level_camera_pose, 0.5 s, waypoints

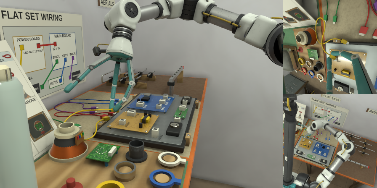R -82 221 605, -11 89 -44, 75 37 55, 94, tips 0 -138 177, 11 5 201, -10 4 201. Base. Camera 1042, 0 29 96, 100 -1 0
R480555401489589456575537555094t500500500i500500500m500500500 B500500500

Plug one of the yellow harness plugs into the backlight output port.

R483553399478567430540572557079i484498495m516498495
